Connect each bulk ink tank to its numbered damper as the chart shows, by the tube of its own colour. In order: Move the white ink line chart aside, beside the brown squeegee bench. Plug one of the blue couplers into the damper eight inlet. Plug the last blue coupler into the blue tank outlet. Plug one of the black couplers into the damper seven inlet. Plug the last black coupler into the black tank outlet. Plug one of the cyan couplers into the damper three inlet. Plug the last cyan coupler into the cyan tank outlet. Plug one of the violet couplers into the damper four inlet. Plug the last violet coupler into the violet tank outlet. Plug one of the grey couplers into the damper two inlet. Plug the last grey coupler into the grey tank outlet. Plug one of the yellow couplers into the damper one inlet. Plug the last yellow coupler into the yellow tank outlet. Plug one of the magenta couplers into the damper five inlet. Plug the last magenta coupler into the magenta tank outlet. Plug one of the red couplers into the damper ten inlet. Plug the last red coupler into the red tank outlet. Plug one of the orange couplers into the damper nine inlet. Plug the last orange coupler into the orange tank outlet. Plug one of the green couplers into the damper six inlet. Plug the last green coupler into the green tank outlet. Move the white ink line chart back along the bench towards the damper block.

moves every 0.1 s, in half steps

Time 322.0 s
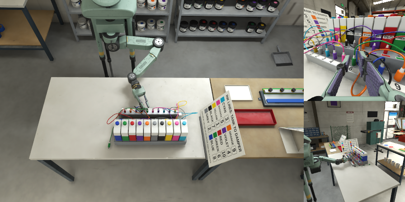C560 R496844444541514410409494458024e523825572

R439466577504488557500
R419458563505478577500
R407460532506470585500
R396474491509462589500e479514339
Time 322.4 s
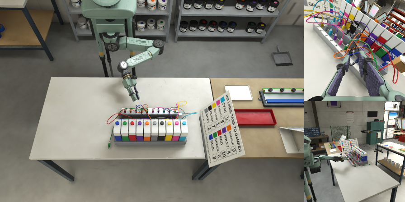C560 R478836455540540418435449443024e522826566

R394488455508454586500e453512301
R394498431510446583500e432472304
R394504418511440578500e424416337
R398502416510434570500e415388367
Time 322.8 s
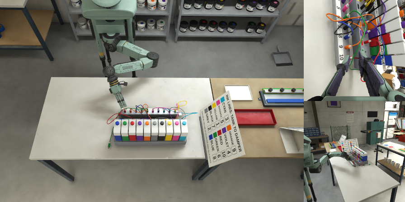C560 R456836440537569438500433425024e510819528

R398502416509430567500e401390387
R399504415512424562500e389402400
R400506416513420555500e377446404
R409502421512422545500e372482411
